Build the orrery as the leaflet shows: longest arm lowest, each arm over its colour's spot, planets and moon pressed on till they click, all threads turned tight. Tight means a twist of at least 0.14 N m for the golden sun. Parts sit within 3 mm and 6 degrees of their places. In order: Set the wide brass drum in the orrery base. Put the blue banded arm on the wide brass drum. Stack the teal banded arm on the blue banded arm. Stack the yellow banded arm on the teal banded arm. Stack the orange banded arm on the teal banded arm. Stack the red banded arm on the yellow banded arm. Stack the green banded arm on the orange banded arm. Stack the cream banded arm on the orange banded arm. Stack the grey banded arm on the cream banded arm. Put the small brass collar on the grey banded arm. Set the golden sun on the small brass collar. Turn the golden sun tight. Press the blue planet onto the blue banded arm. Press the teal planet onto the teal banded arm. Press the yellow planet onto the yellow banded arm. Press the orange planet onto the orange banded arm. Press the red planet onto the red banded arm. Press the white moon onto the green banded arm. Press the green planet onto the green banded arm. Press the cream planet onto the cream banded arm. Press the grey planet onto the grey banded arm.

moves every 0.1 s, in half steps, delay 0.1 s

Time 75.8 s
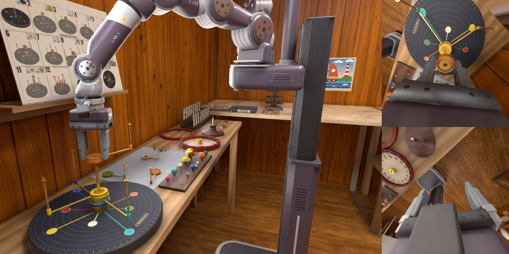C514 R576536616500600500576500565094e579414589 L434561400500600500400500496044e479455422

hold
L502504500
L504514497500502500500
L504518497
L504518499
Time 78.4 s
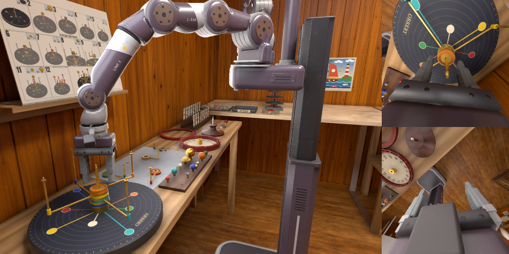C514 R576536616500600500576500565094e579414589 L435578402500600500400500495056e477468422

L509504584500478500500
L511510594500476500500
L516514599502476500500
L522518598502476500500
L529522594502474500500
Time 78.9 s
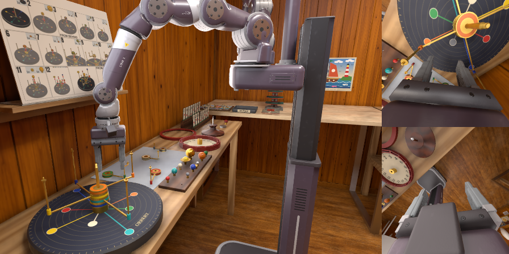C514 R576536616500600500576500565094e579414589 L437579424500600500403500475056e473462435

L537526591502474500500
L540528588502474500500
L544530585502476500500
Re500500498 L550532584502476500500e490512561
L553534581502476500500
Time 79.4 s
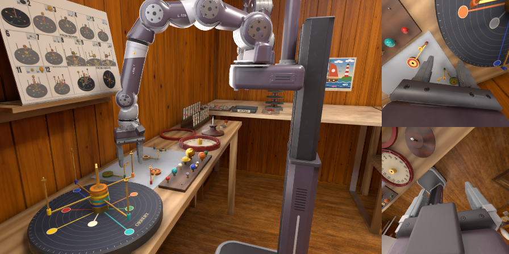C514 R576536616500600500576500565094e579414589 L447586449501600500412500453056e471463451

L552536577500476500500
L554536575500476500500
L548530566502480502500
L538522547502484502500
L524514526500490500500
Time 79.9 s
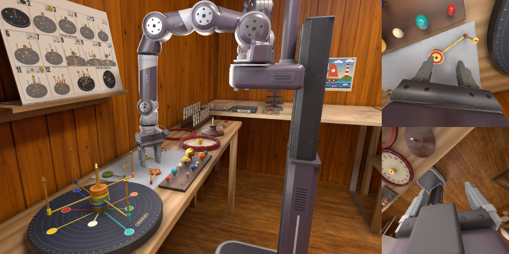C514 R576536616500600500576500565094e579414589 L460596470500600500424500435056e471469468

L508506511
hold
hold
hold
hold
